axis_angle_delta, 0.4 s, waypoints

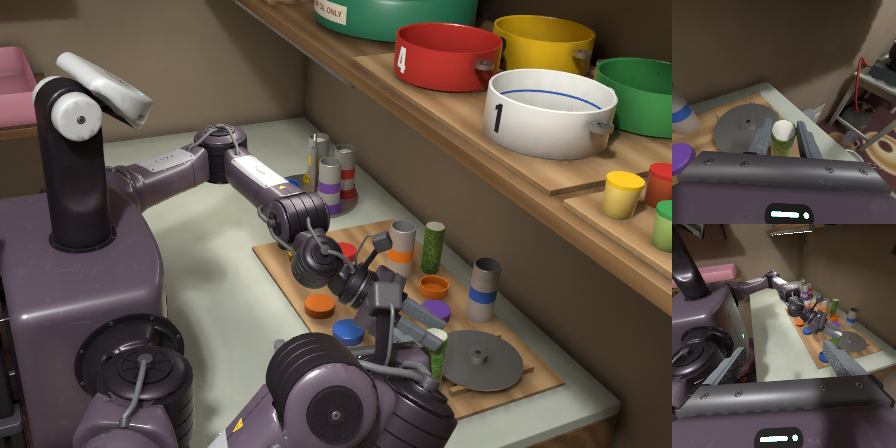R 254 -322 327, 21 91 -36, 98 -22 0, 110. L 526 -117 116, 69 -58 -42, -64 -77 0, 35. Base. Camera -41 -868 827, 40 77 -50, 90 -43 5

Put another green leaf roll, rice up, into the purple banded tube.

right position: 0.0 0.0 0.0
left position: 0.4 1.8 9.4; rotation: 0.13 -0.06 0.99 2.4; gripper: 3.5
base: 0.0 0.0 0.0
